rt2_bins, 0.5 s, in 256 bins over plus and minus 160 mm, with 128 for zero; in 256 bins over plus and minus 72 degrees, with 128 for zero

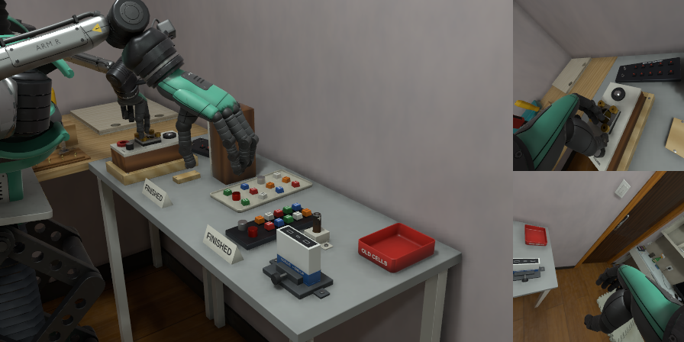R 262 -479 343, 1 -1 -100, 77 -63 1, 60, tips 15 9 124, 21 84 125, 4 84 125, -12 85 122, -27 87 109. L 395 338 128, 1 -1 -100, -44 -90 1, 24, tips 15 -27 124, 24 -66 125, 7 -66 125, -10 -40 66, -21 -39 59. Base. Camera -43 -1186 645, 43 82 -39, 88 -47 -3

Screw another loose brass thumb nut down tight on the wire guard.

0 128 128 128 128 128 128 94 128 128 128 128 128 128 128 128 128 128 128 128 128 128 128 129 128 129 128 128 201 191 128 128 128 128 128 128 128 128 128 128 128 128 128 128 128 128 128 128
